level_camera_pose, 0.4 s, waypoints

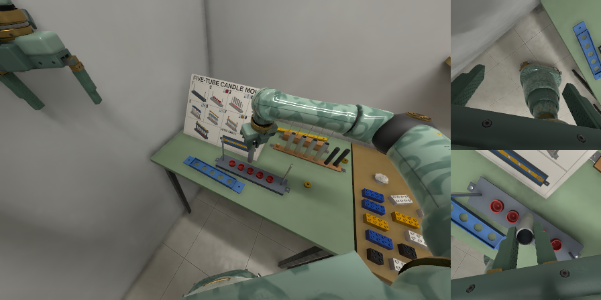R 106 420 403, -4 98 20, 95 -2 32, 22. L -362 177 314, -1 100 0, 98 1 21, 110. Base. Camera 1379, 0 74 67, 100 0 0
R527605351496598520595498532022 L410544328499600500598501521110 B500500500

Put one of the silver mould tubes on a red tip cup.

R509605354496598520595498531013
